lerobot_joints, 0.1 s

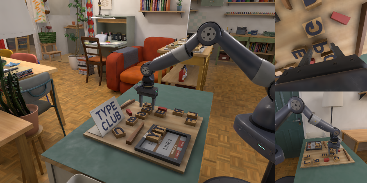R joints 37 63 57 0 60 -86, 526 -356 53, 0 0 -100, 75 -66 0, 66. Torso joints 507. Base. Camera 781 550 540, -20 -90 -39, -98 21 2
{"j1.pos": 37.4, "j2.pos": 63.1, "j3.pos": 57.3, "j4.pos": 0.0, "j5.pos": 59.6, "j6.pos": -86.4, "grip.pos": 60, "t1.pos": 506.5, "forward.pos": 0.0, "left.pos": 0.0, "turn_left.pos": 0.0}

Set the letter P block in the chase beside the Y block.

{"j1.pos": 37.4, "j2.pos": 64.1, "j3.pos": 57.3, "j4.pos": 0.0, "j5.pos": 58.5, "j6.pos": -86.8, "grip.pos": 60, "t1.pos": 506.6, "forward.pos": 0.0, "left.pos": 0.0, "turn_left.pos": 0.0}
